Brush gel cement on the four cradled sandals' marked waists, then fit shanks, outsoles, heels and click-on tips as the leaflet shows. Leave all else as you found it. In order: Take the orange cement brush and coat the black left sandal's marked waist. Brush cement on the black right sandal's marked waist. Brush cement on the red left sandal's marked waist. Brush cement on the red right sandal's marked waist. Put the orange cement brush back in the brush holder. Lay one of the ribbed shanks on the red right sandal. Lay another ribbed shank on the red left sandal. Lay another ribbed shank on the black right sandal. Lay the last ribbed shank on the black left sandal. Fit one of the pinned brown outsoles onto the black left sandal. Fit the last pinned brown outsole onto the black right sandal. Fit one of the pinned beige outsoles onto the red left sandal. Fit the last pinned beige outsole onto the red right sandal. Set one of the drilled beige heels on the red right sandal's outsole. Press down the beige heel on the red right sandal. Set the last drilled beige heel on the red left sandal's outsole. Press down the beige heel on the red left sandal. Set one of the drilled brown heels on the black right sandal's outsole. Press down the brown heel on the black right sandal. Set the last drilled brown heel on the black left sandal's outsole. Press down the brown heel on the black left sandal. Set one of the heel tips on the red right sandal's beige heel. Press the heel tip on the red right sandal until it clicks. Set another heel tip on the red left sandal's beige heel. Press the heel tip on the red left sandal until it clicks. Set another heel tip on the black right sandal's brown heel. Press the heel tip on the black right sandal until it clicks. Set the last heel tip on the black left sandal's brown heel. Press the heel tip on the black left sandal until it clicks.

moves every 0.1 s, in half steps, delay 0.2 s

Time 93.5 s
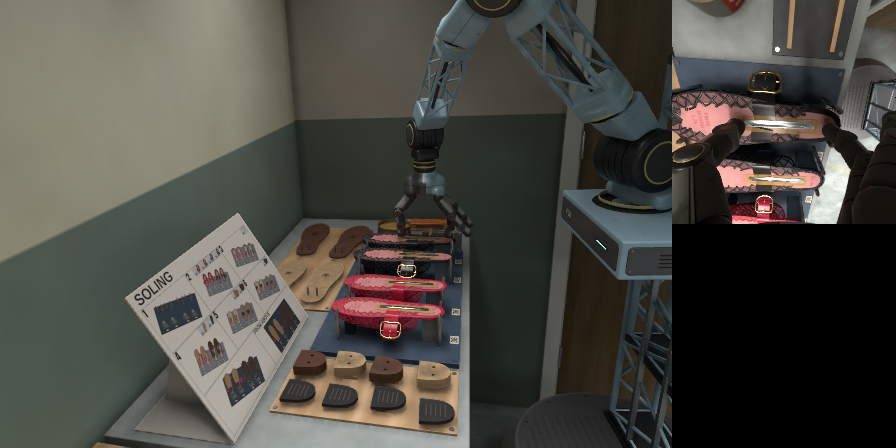C520 R554630587500600500597500477108t500433676i530624657m500565678r470623659e578476512

hold
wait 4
R500498500
R500492500
R500486500
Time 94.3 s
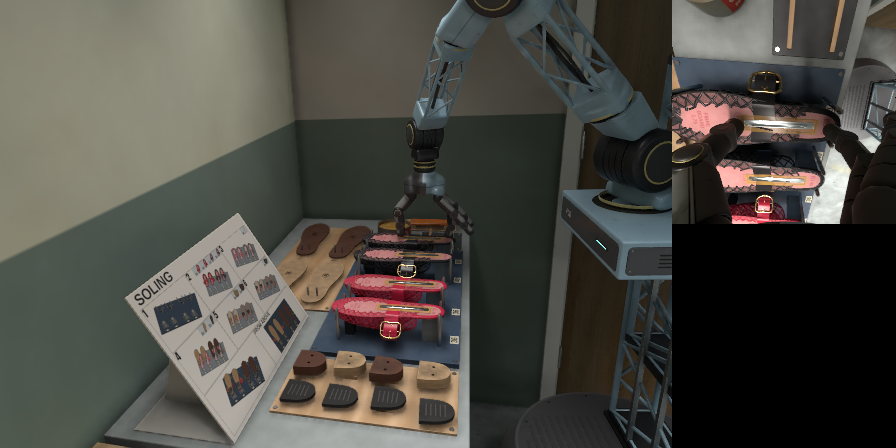C520 R554630587500600500597500477109t500433676i530624657m500565678r470625657e578476512

R500474500
R500464500
R500456500
R500458500
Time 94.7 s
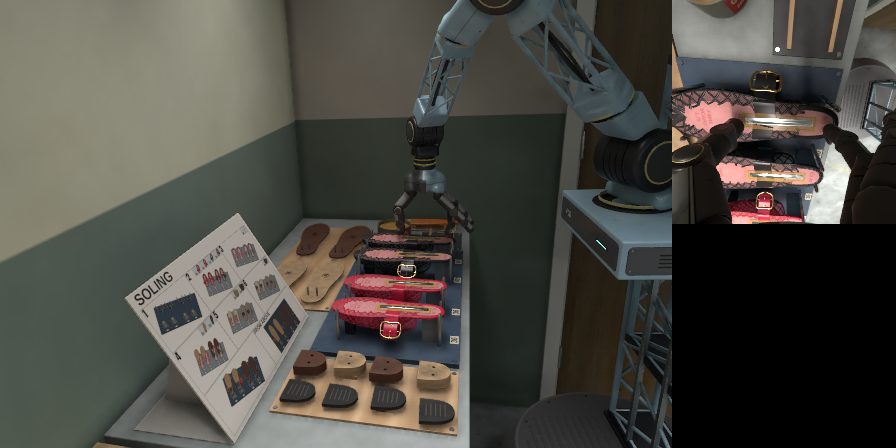C520 R554627587500600500597500477109t500433676i530624657m500565678r470625657e581474510

R500470500
R500484500
hold
hold
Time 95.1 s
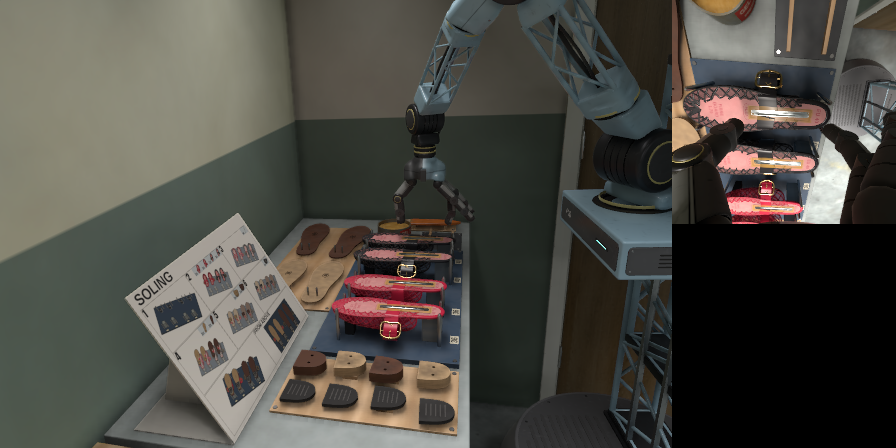C520 R554619587500600500597500477109t500433676i530624657m500565678r470625657e585471508

hold
Rt500498500i500499501m500502500r500498501
Rt500492501i500491507m500508501r500491507
Rt500485502i500479515m500513501r500479515
Rt500482501i500471518m500516501r500472518
Rt500484500i500474515m500517500r500474515
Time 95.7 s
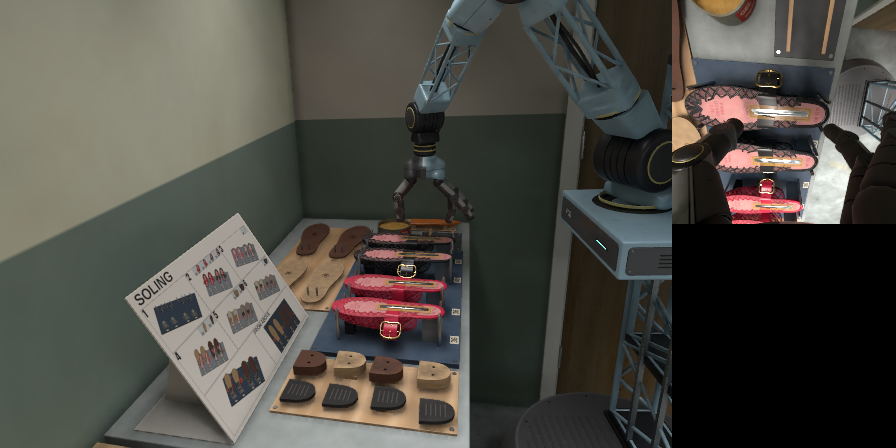C520 R554619587500600500597500477118t500429677i530620661m500570679r470620661e585471508

Rt500490499m500513499
Rt500493498
Rm500502499
Rt500497499i500499500r500499500
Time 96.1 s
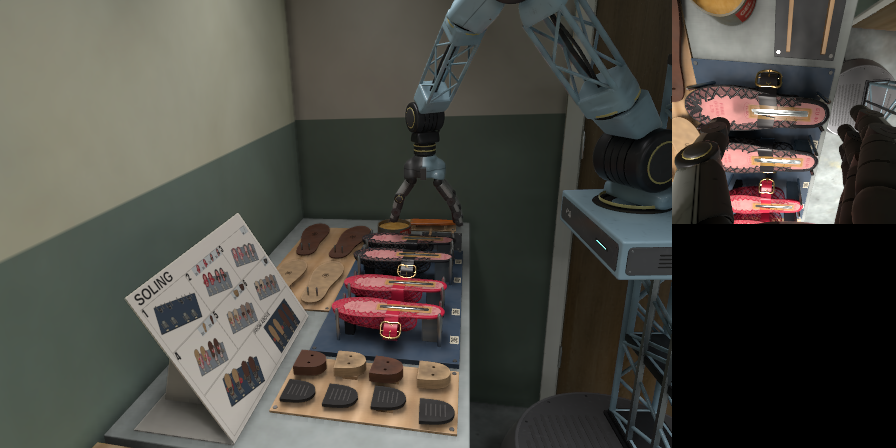C520 R554619587500600500597500477152t500411677i530592678m500590679r470592678e585471508

R496500502t500502499i500496500m500496500r500496500
R493500504t500506500i500493500m500493500r500493500
R480502513500502500500t500510500i500491500m500491500r500491500
R459504524t500510500i500490500m500490500r500490500
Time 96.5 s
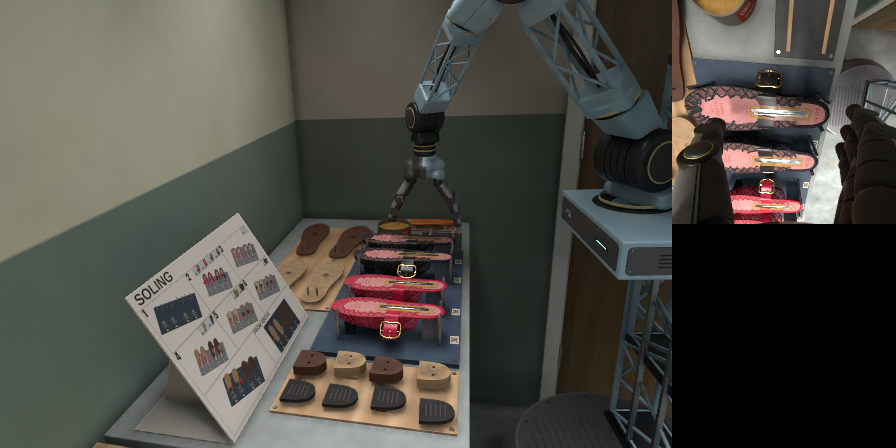C520 R554619587500600500597500477152t500410676i530588678m500588678r470588678e584471508

R434506538500504500500t500509500i500490500m500490500r500490500
R413508549500506500500t500508499i500489499m500489499r500489499
R401508557500506500500t500506499i500490499m500489499r500490499
R394510561501506502500t500506500i500490500m500490500r500490500
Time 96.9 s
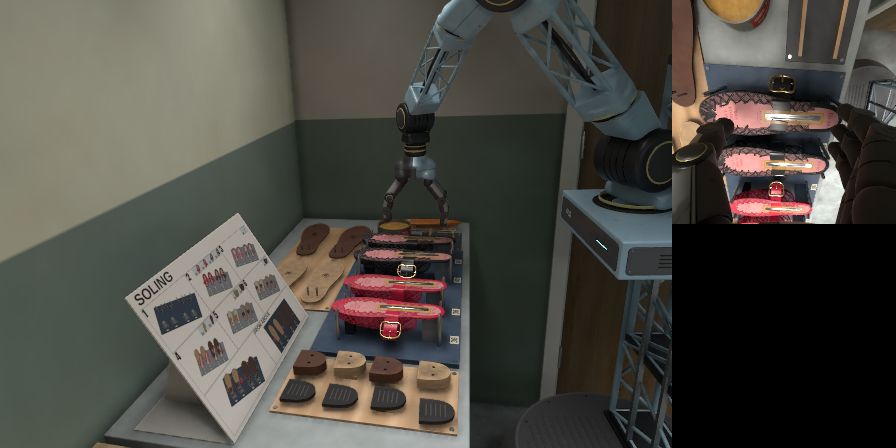C520 R544620592500600500597500475131t500421677i530575679m500575679r470575679e576478511

R395508563501506502500t500506500i500490500m500490500r500490500
R394508561501506502500t500508500i500489500m500489500r500489500
R394510561501506502500t500509500i500488500m500488500r500488500
R394510561501506502500t500509500i500495500m500495500r500495500e447572544
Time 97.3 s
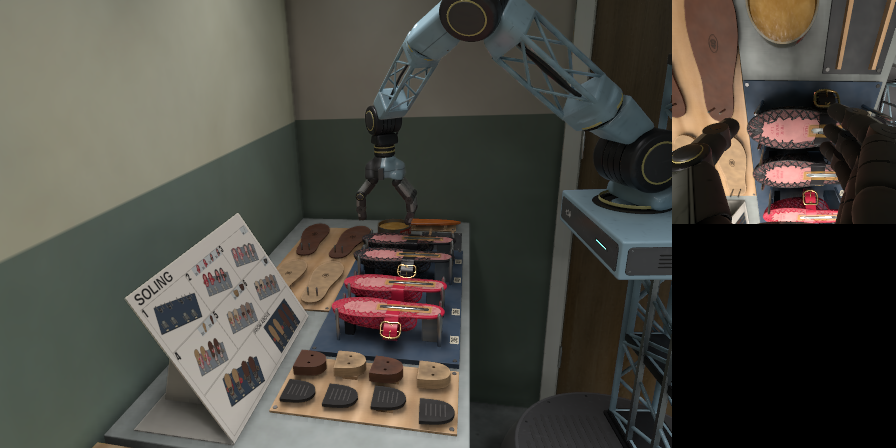C520 R524622604501600500596499471111t500428676i530563678m500562678r470563678e563491518

R403514556501506502500t500509500i500495500m500495500r500495500e452570546
R414524551501506502500t500510500i500497500r500497500e458568545
R435540539500504504500t500502500i500499500m500499500r500499500e467560540
R460558523500502504500t500501500i500497500m500497500r500497500
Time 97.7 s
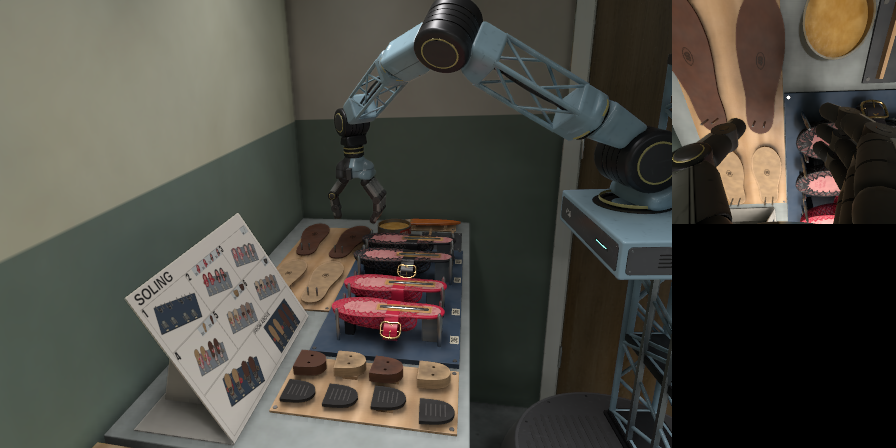C520 R503624616502600500594498467093t500437676i530554678m500554678r470554678e553506527

R481564510i500499500m500499500r500499500
R495560503t500504499
R500544500t500505499
R503526501t500505500
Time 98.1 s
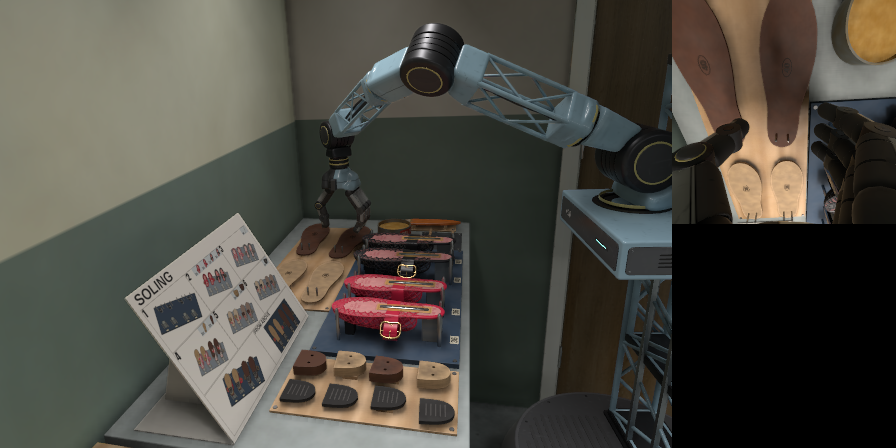C520 R496635620500600499594499466089t500440676i530552678m500552678r470552678e548516532

R500510500t500502500i500498500m500499500r500498500
R500504500t500502500i500500501m500500501r500500501
Ri500500501m500501500r500500501
Ri500501500m500501500r500501500
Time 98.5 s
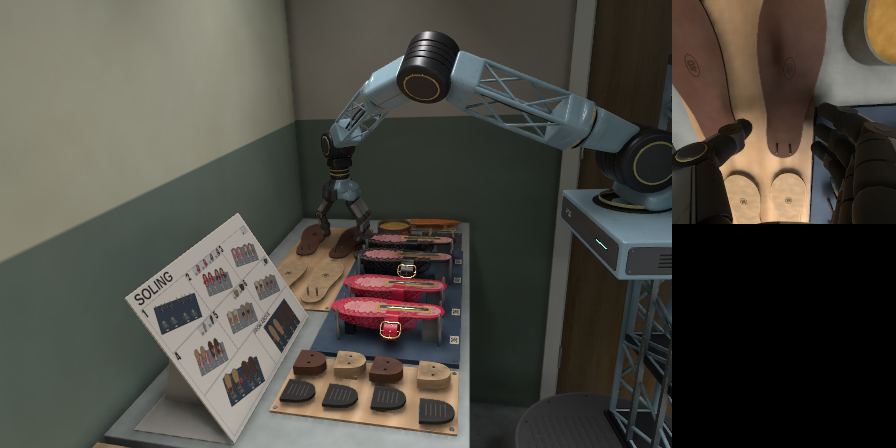C520 R496640620500600500594500466084t500444676i530552678m500552678r470552678e548517532

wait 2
Rt500504500i500497500m500497500r500497500
R502504499i500498500m500498500r500498500
R504512498500502500500t500510500i500495500m500495500r500495500
R504520498t500502500i500498500m500498500r500498500
R504524498500502500500t500507500i500496500m500496500r500496500
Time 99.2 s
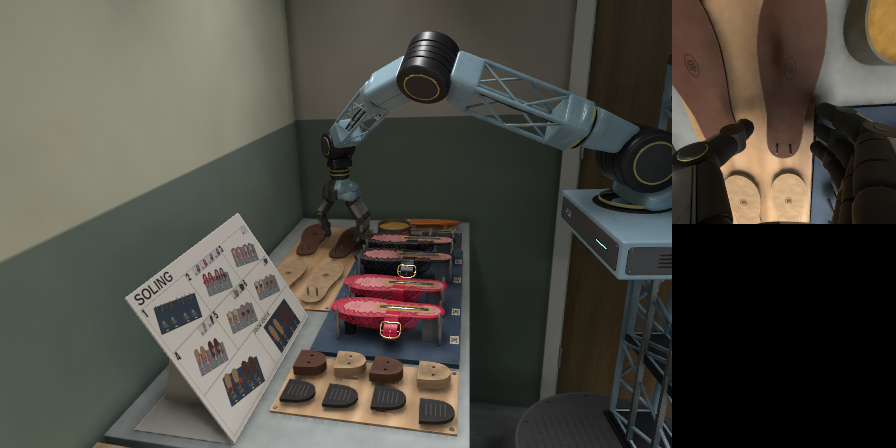C520 R496641620500600500594500466080t500448676i530550678m500551678r470550678e547517532

R504526498t500497500i500501500m500500499r500501500
R504524498i500501500m500501500r500501500
R503520501m500501500
R501516502t500498500
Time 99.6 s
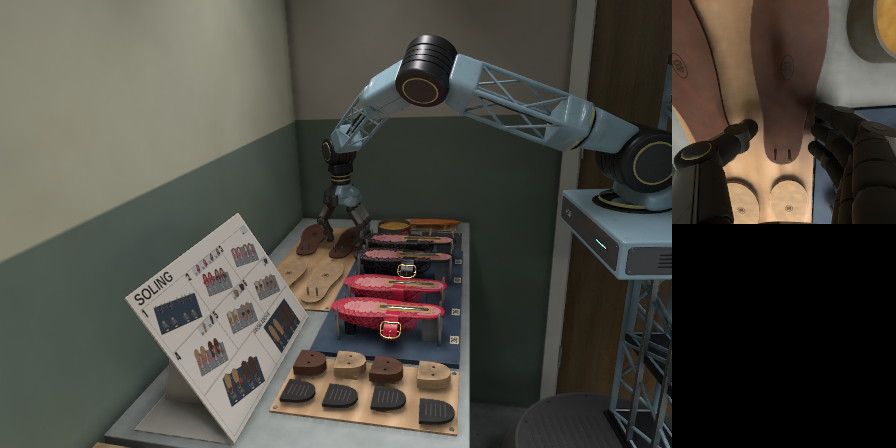C520 R497646620500600500593500464073t500452676i530548678m500548678r470548678e546520533

R500512500
R499508498
hold
Rm500502500
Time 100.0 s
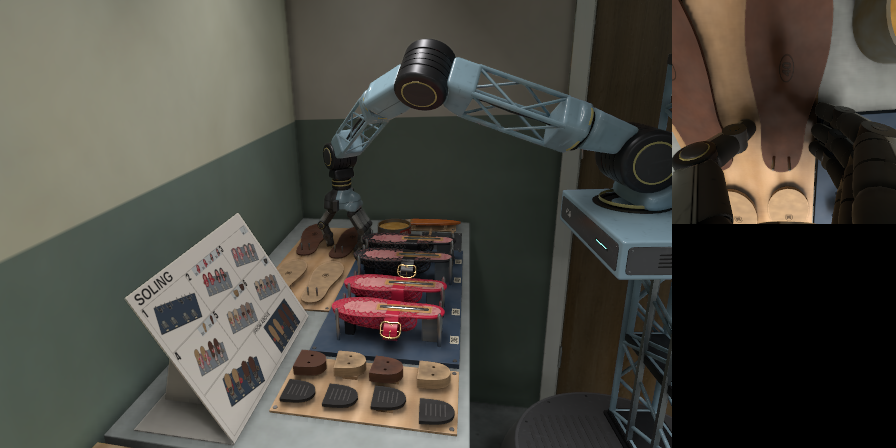C520 R497649620500600500593500464075t500449676i530549678m500548678r470549678e546521533

hold
Rm500503501
R500502500t500504500i500497500m500497501r500497500
R500500500t500507500i500493500m500493501r500493500
Rt500510500i500490500m500490500r500490500
Rt500500501i500500499m500488500r500488500
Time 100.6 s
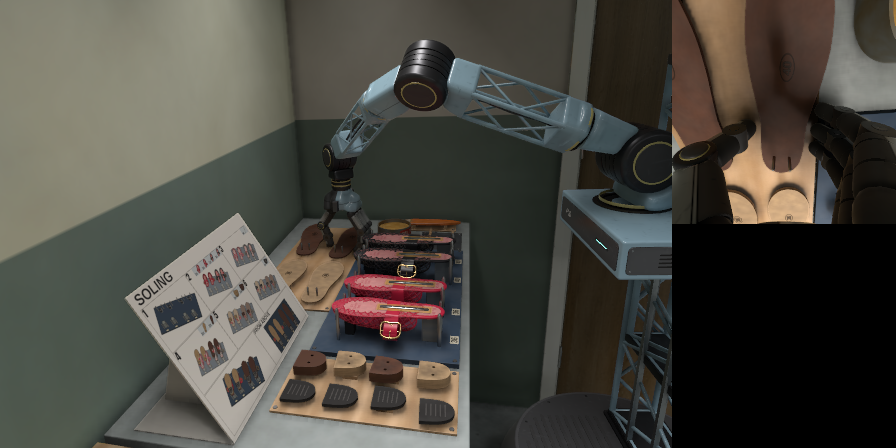C520 R497649620500600500593500464070t500451676i530547678m500545678r470547678e546521533

R500498500t500499500i500501500m500501500r500488500
Rr500493500
Rt500510498i500495500m500497499r500499499
R500500500t500519497i500490499m500490498r500495498
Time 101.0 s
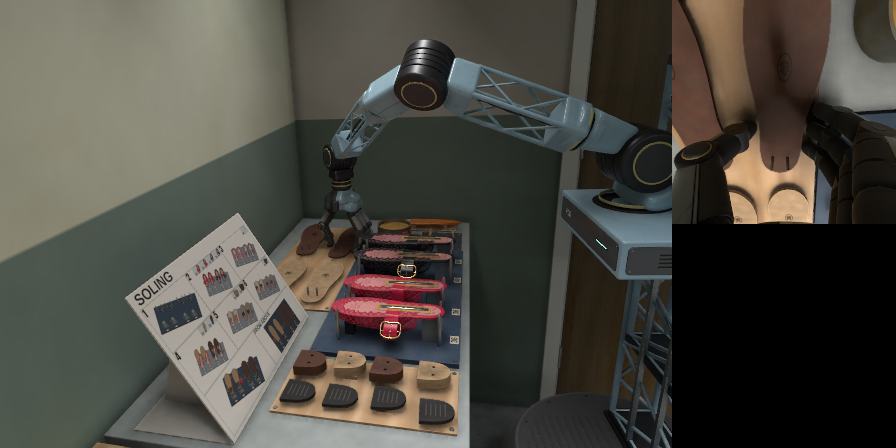C520 R497649620500600500593500464069t500450676i530547678m500543679r470537679e546521533

Rt500525495i500487498m500486497r500491497
Rm500488498r500489498
Ri500488498m500487498r500488498
Rt500514498i500490499m500489499r500490499
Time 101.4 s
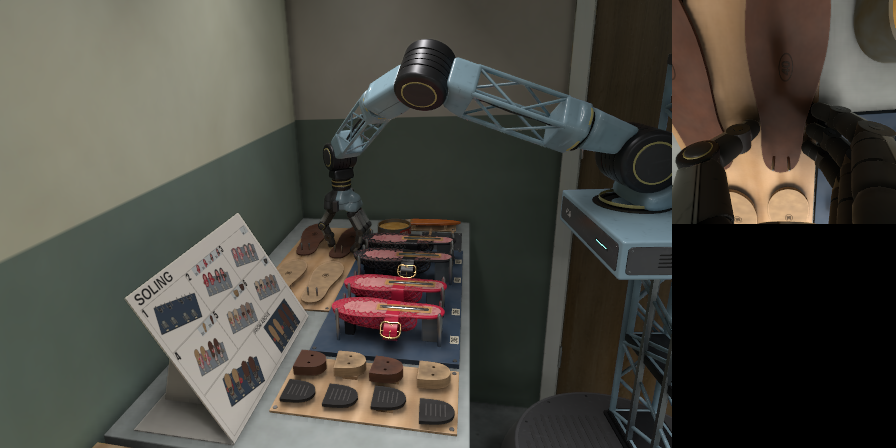C520 R497648620500600500593500465059t500457675i530543678m500540678r470537678e546521533

Rt500511498i500490499m500489498r500490498
Rt500511498i500491499r500490498
Rt500513497i500490499m500489498r500490498
hold
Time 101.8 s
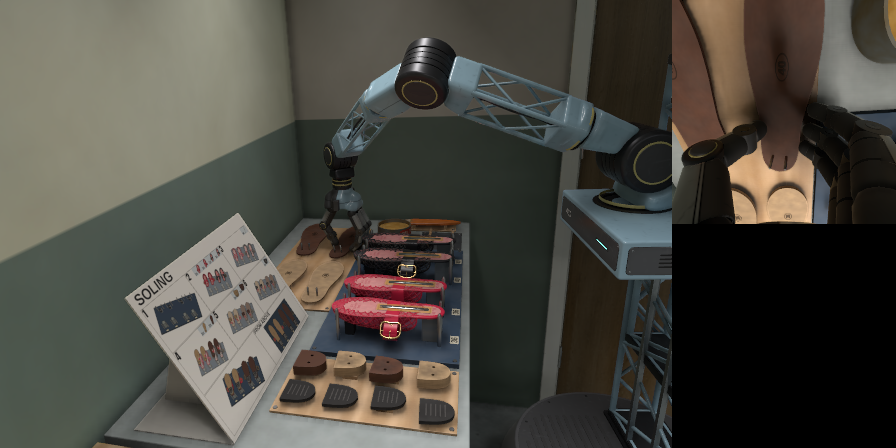C520 R497648620499600500594501465047t500465674i530538677m500535677r470533678e546520533

R498504501t500515497i500490499m500489499r500489498
R498502501
R498496501t500517496i500489498m500488498
R498492501
R496486500t500514496i500489498m500487497r500487497
R500482500
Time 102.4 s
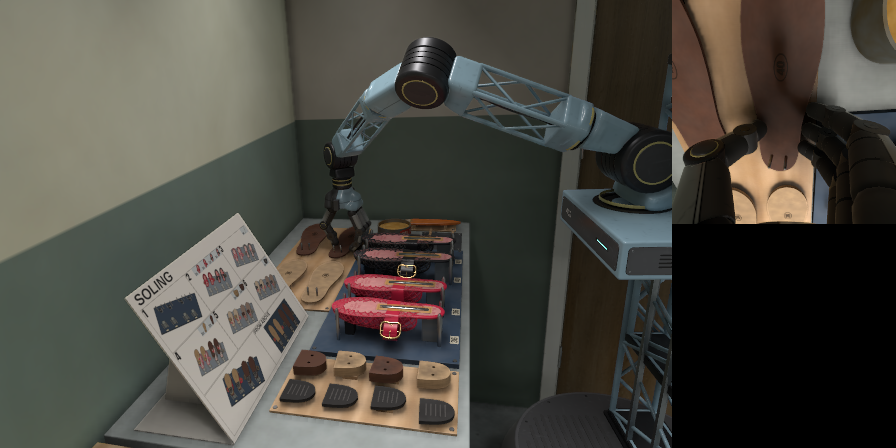C520 R497647620499600500594500465032t500473673i530531677m500529677r470528677e546520533

R500480500t500511497i500495500r500489498
R500486500t500512496i500495499m500491498
R500492500m500492498
hold
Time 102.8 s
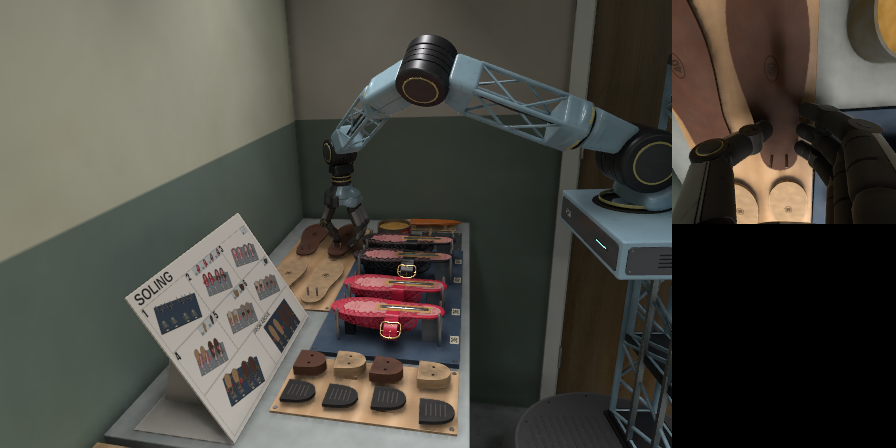C520 R497644620500600500593500465030t500473674i530526676m500526677r470526677e547518533

hold
hold
R500494500
R500486500
R502464499502498499500
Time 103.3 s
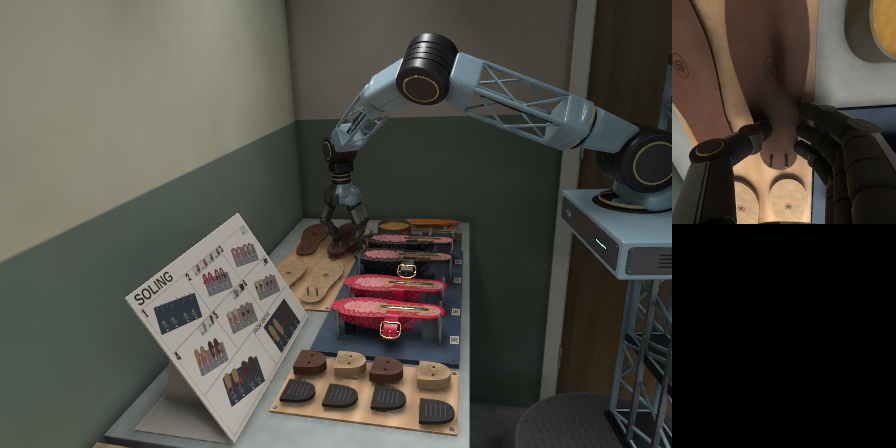C520 R497644620500600500593500464031t500472674i530526676m500526677r470526678e547518533

R507444496502496499500
R517426489500488500500e523452479
R527424483500478500500
R538438477501468497500
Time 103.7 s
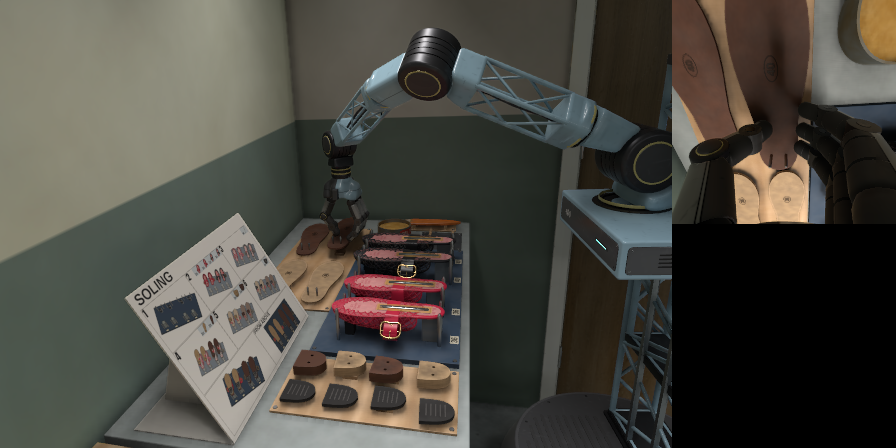C520 R498636619500600500594500466031t500472674i530526676m500526677r470526678e550511530

R546456475501462497500
R550476471501460497500
R553490472501460497500
R552496470501460497500
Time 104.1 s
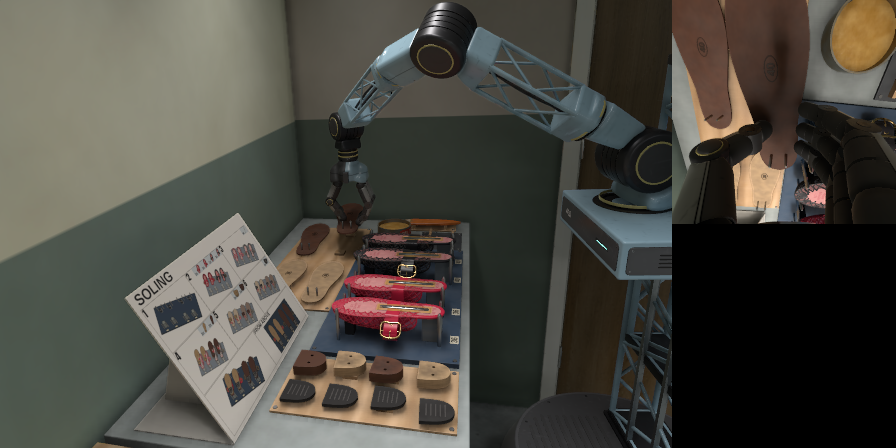C520 R506625615500600501599500488031t500472674i530527676m500526677r470526678e557499526

R550498471501460497500
R550498471501460497500
R552500470501460497500t500515495i500492499m500489498r500488497
R552502470501460497500t500509498i500493499m500492499r500492498
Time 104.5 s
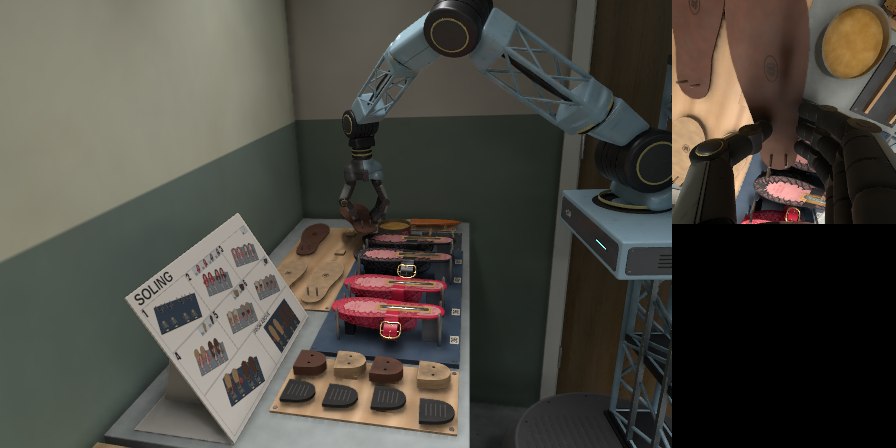C520 R516624609501600502599499517021t500478672i530524676m500522676r470522677e564490523

R552500470501460497500t500489506i500505503m500505503r500505503
R539500479500470500500t500490507i500504503m500505503r500506503
R519500490500484500500r500506503
Rt500504500i500497500m500497500r500497500
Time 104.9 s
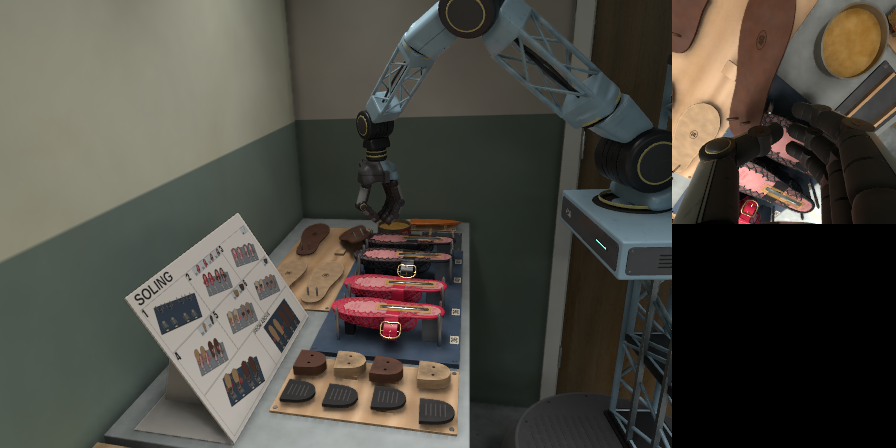C520 R526624603501600503590497543012t500483672i530522677m500518676r470517676e571482523

Rt500500501i500499500m500500501r500501500
Rt500501500m500500501r500500499
Rt500498500i500498500m500501500r500502500
Rt500495500i500501500m500503499r500504500
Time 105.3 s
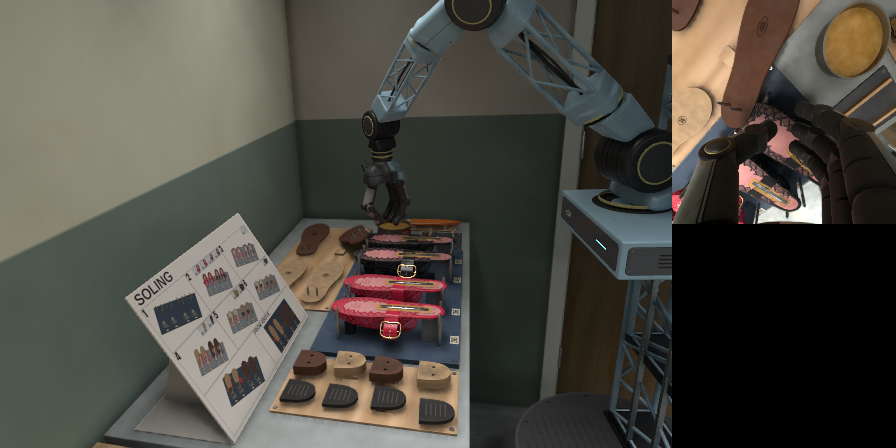C520 R527624602501600503588498547017t500479675i530522678m500520678r470519678e571482523

R497498499499500498500t500492500i500505500m500507500r500507501
R487494498499502494500t500490500i500509500m500510500r500510500
R473488496498506488500t500491500i500509500m500509500r500509500
R459484495496512480500r500506500
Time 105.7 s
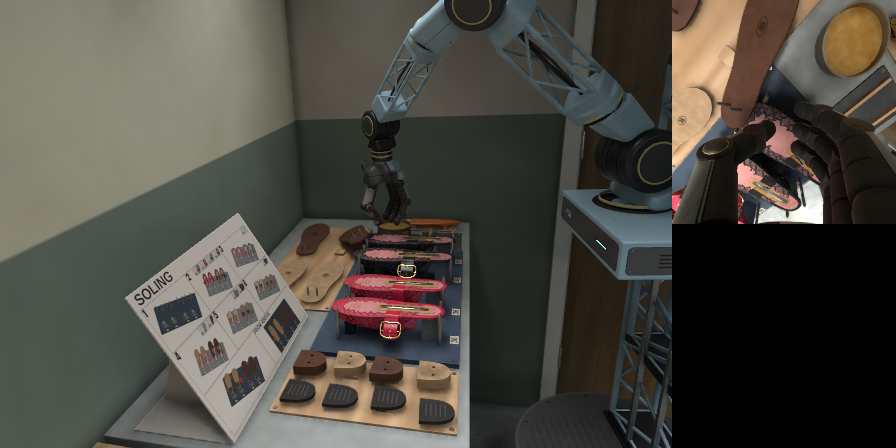C520 R527624602502600503588497547027t500474676i530524678m500524678r470524678e571483522

R447480494493516474500
R438484495492516468500i500501500
R433490493491516466500
R433500493491518466500
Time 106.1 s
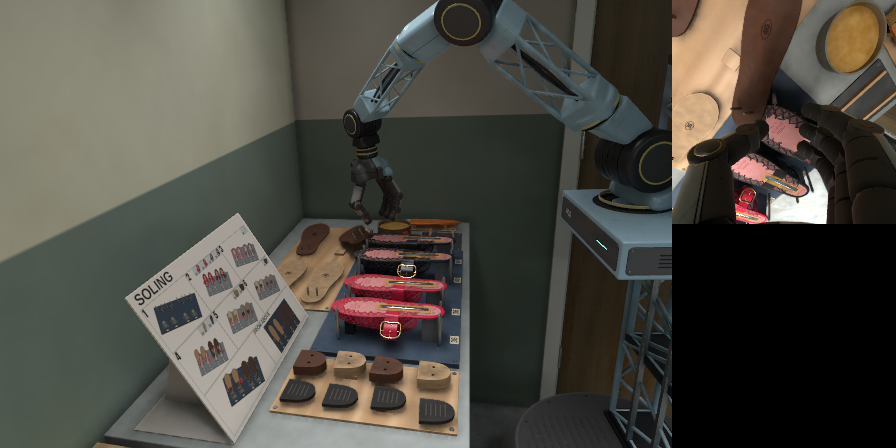C520 R519620601516599499591485539041t500467676i530532678m500531678r470531678e561494520

R434510495492518468500
R441516495491516471500
R452518494493514474500
R467512497494512480500
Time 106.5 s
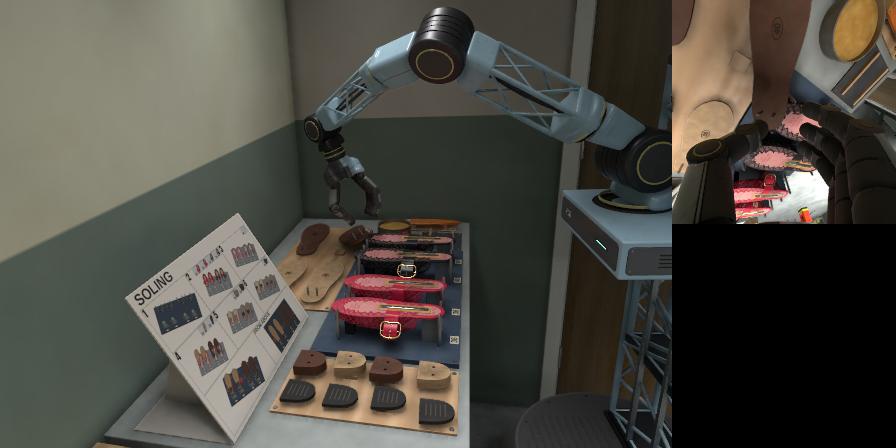C520 R506620600538592491589466530042t500467676i530532678m500531678r470531678e549514527

R481506499
hold
R500500500
hold
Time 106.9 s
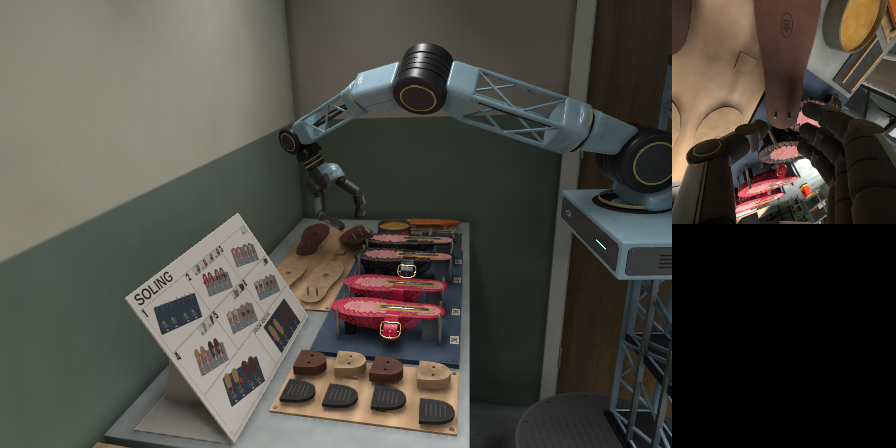C520 R500622599548587485587457525042t500467676i530532678m500531678r470531678e545523532

hold
R500500500
hold
hold
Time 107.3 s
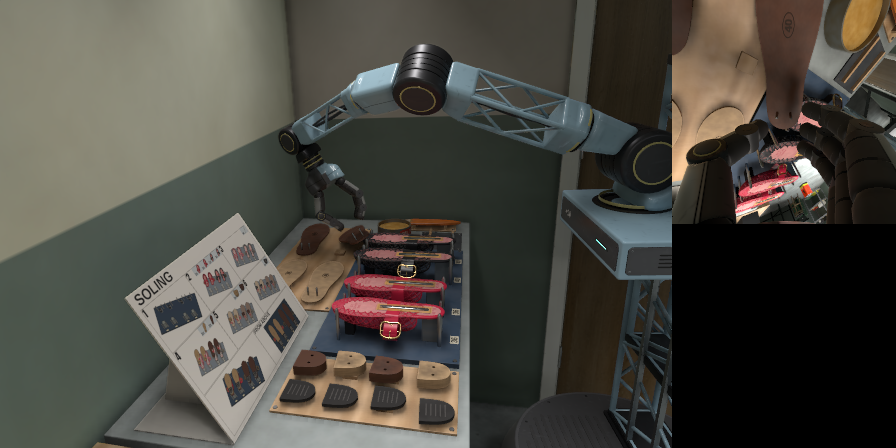C520 R500622599547587485587457525042t500467676i530532678m500531678r470531678e545523533

hold
R503504501
R506512499
R511520499499500503500
R514524497
R514526497
R513526495
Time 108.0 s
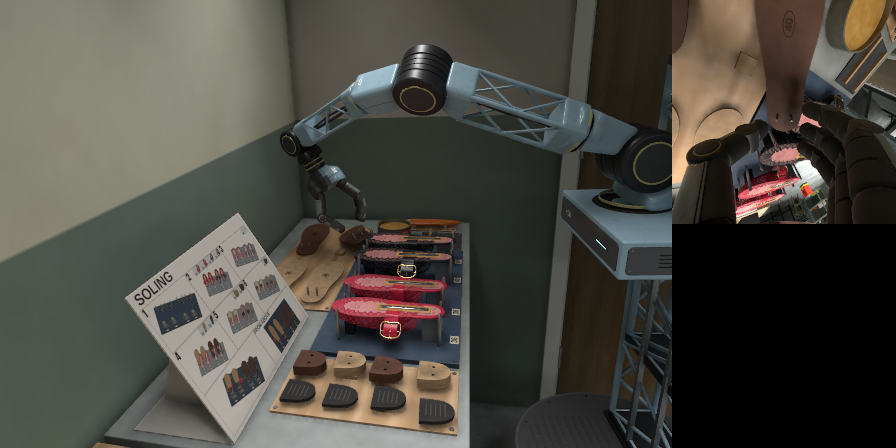C520 R501625599546587485587458525042t500467676i530532678m500531678r470531678e545523532

R512522496
R512518496
R508514498
R504508498
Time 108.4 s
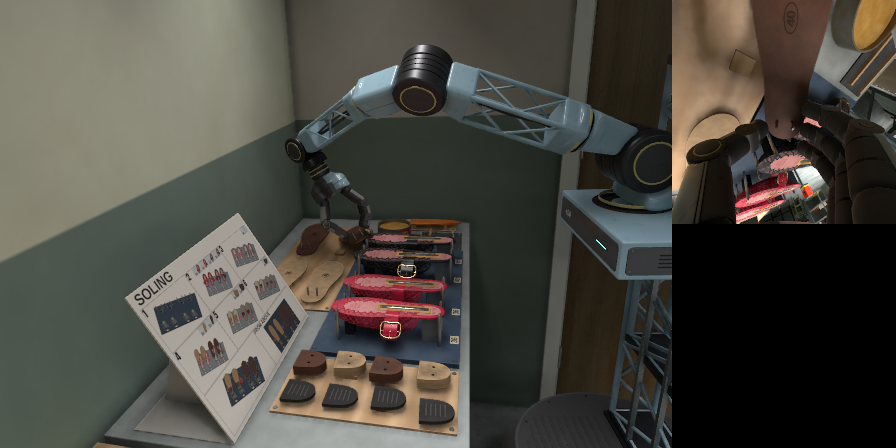C520 R504630598546588485587459526042t500467676i530532678m500531678r470531678e545523531

hold
hold
hold
Rt500503500i500497500m500497500r500497500
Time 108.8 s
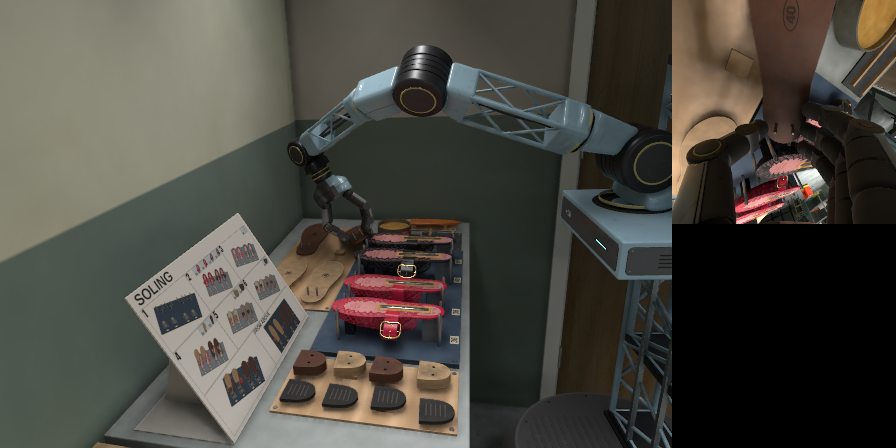C520 R505631598546588485587459526042t500467676i530532678m500531678r470531678e545524531

Rt500506500i500493500m500494500r500494500
Rt500510500i500490500m500490500r500490500
Rt500511500i500489500m500489500r500489500
Rt500511500i500488500m500489500r500488500
Rt500501500i500500499m500499500r500501500
Rt500505497i500500499m500497498r500501499
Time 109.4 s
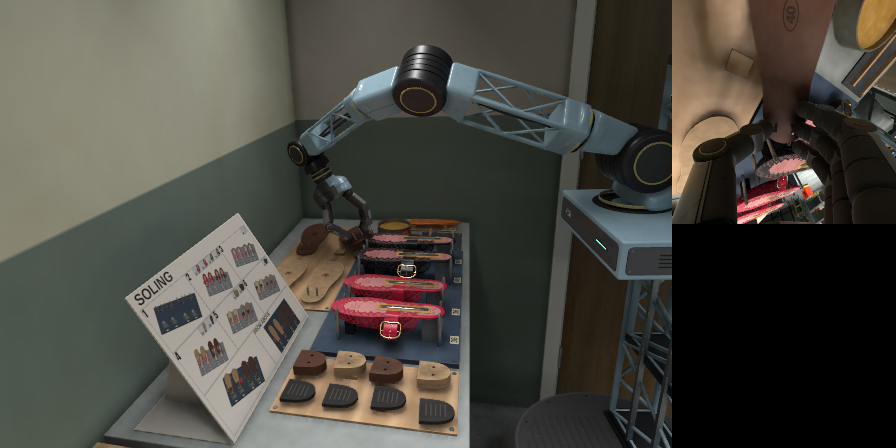C520 R505631598546588485587459526025t500475676i530521678m500523678r470521678e545524531

Rt500510495i500500498m500493496r500500498
Rt500512495i500497499m500492497r500496498
Rt500512496i500495499m500489497r500495499
Rt500510497
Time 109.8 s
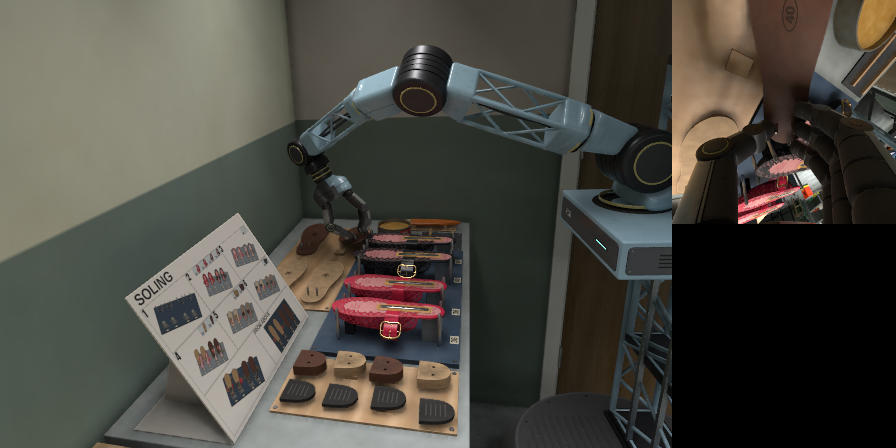C520 R505631598546588485587459526024t500478675i530519677m500525678r470519677e545524531

Rm500487496
Ri500498500m500486496r500498500
Rm500485496
Rr500498500
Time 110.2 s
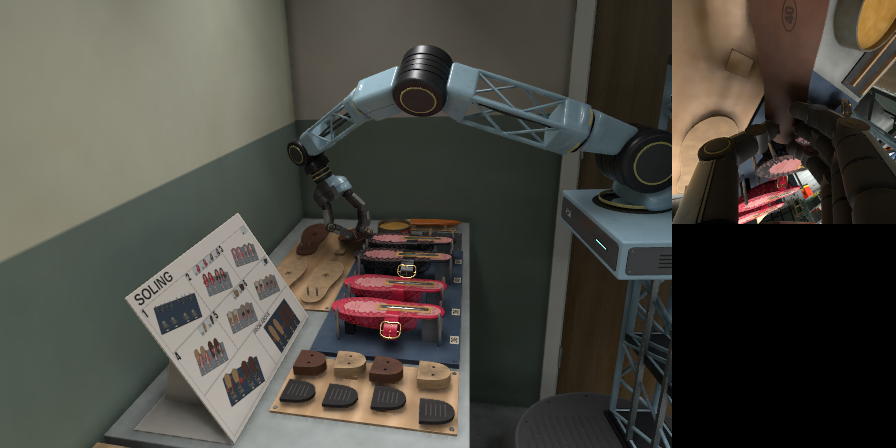C520 R505631598546588485587459526021t500481674i530515676m500525679r470515676e545524531

R500498500
R500492500
R500486500
R500478500
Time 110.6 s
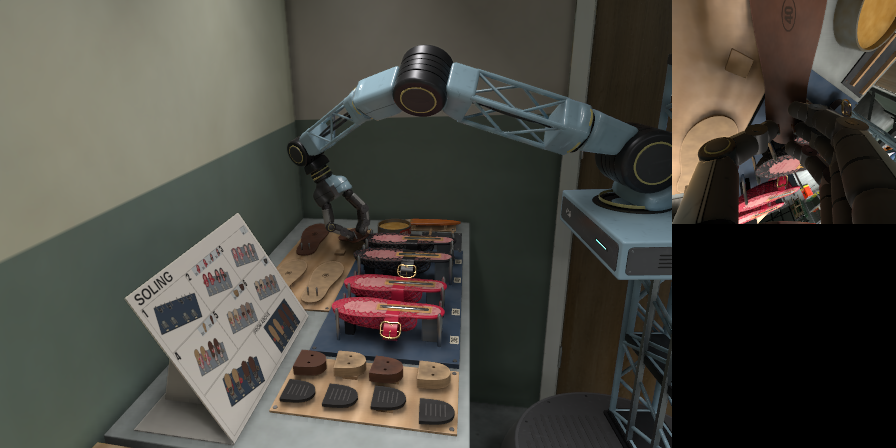C520 R505631598546587485587459526020t500480674i530514676m500524679r470513676e545523531

R502476499t500509498i500499500m500486496
R500474500
R500474500
R500472500t500510497i500498500m500485495r500498500
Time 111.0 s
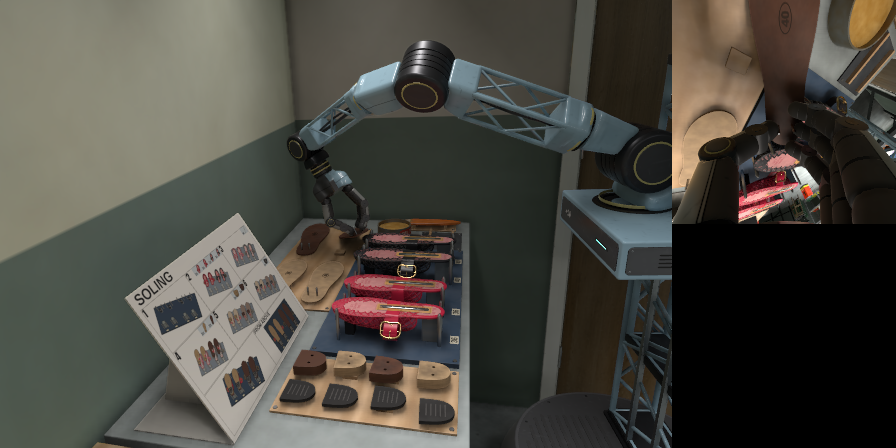C520 R505626598546588485587459526020t500481675i530513676m500524679r470513676e546521530

R500474500
R500478500
R500482500i500498500m500483495e500498496
Rt500510496r500498499
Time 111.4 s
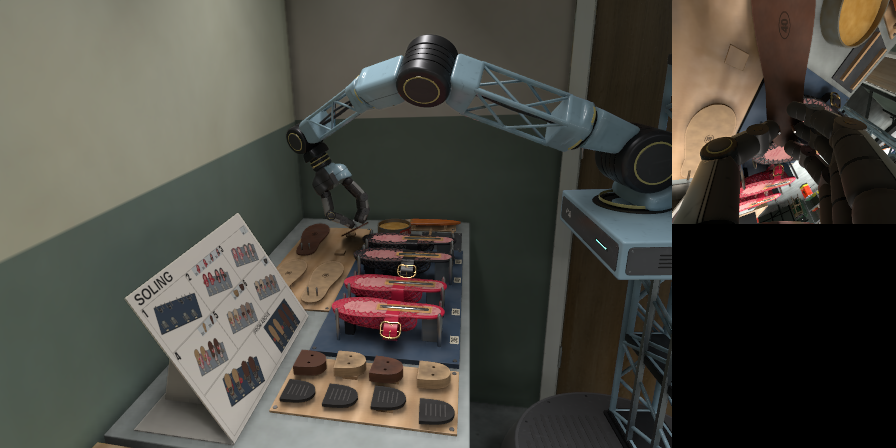C520 R505621598546588485587459526019t500481675i530512676m500524679r470512676e547518530

hold
hold
Rt500511496m500482494r500499500
R500498500
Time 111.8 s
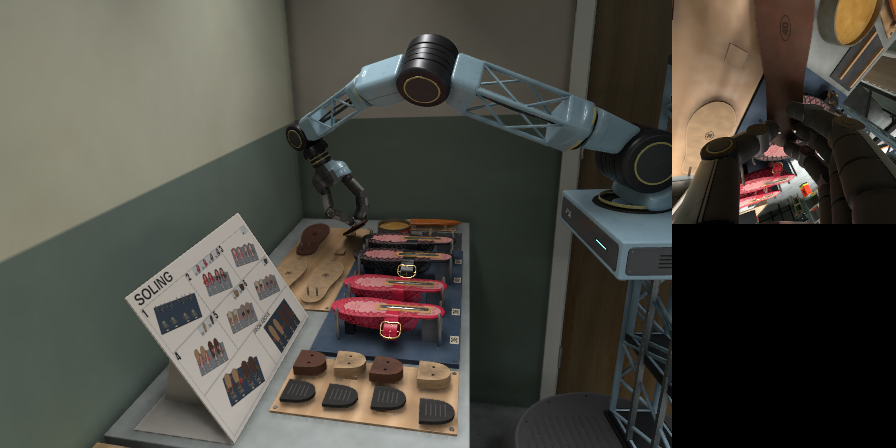C520 R505620598546587485587459526018t500481675i530510676m500523679r470511675e547518530

hold
hold
hold
R501498502
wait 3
